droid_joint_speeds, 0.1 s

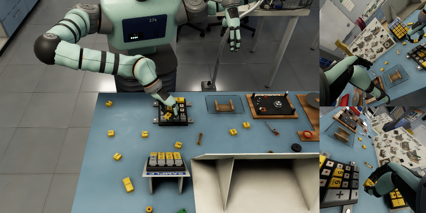R joints 109 50 -92 114 75 -56 77, 514 5 872, 3 2 -100, 75 66 4, 17, tips 13 25 104, 18 54 105, 4 54 105. L joints 81 101 -23 139 133 -109 101, 394 254 1065, 0 0 -100, -100 0 0, 81, tips 13 10 103, 18 -89 104, 3 -90 105. Torso joints 150. Base. Camera 1119 -174 1575, -67 16 -72, 24 97 0

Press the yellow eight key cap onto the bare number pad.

[-0.07, -0.11, -0.01, -0.16, 0.50, 0.68, -1.64, 0.97, 0.000, 0.000, 0.000, 0.000, 0.000, 0.000, 0.000, 0.000, 0.000, -0.08, 0.02, 0.01, 0.04, -0.07, 0.08, -0.03, 0.00, 0.000, 0.000, 0.000, 0.000, 0.000, 0.000, 0.000, 0.000, 0.000, 0.014, 0.000, 0.000, 0.00]
